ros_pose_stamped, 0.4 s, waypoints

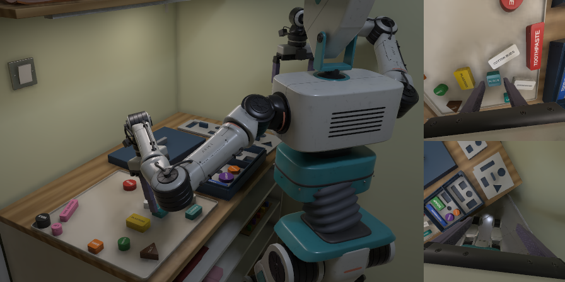R 367 -61 1094, 0 0 -100, 0 -100 0, 128. L 160 484 844, -20 -16 -97, 63 -78 0, 54. Base. Camera -824 678 1523, 85 -31 -42, -33 -94 2
right_pose: {position: {x: 0.3673, y: -0.0607, z: 1.0941}, orientation: {x: -1.000, y: 0.000, z: 0.000, w: 0.000}}
right_gripper: {position: 0.1280}
left_pose: {position: {x: 0.1605, y: 0.4842, z: 0.8436}, orientation: {x: 0.935, y: 0.331, z: -0.122, w: 0.042}}
left_gripper: {position: 0.0543}
base: {forward: 0.0000, left: 0.0000, turn_left: 0.000}

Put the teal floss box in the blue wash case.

right_pose: {position: {x: 0.3674, y: -0.0608, z: 1.0941}, orientation: {x: -1.000, y: 0.000, z: 0.000, w: 0.000}}
left_pose: {position: {x: 0.1604, y: 0.4846, z: 0.8338}, orientation: {x: 0.934, y: 0.334, z: -0.122, w: 0.045}}
